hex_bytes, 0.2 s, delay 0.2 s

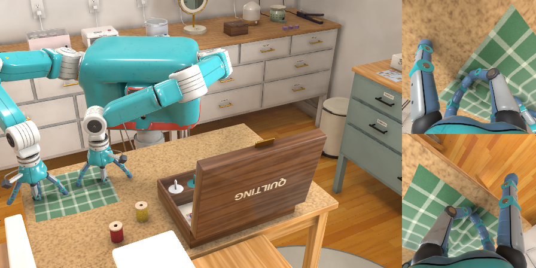R -485 783 981, 0 100 0, -30 0 96, 0, tips 0 -3 120, 81 0 120, 0 11 120, -76 0 122. L -308 783 1067, -1 100 1, 29 1 -96, 0, tips 0 10 119, 81 0 119, 0 0 116, -79 0 120. Base. Camera 794, 0 50 87, 100 0 0

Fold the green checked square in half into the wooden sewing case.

7F57FE6D2800800800FFF8008008008008008008008008008008008007FD8026D681D80981CFFF8007BE7FF80080080080082C7FA800800800800800800
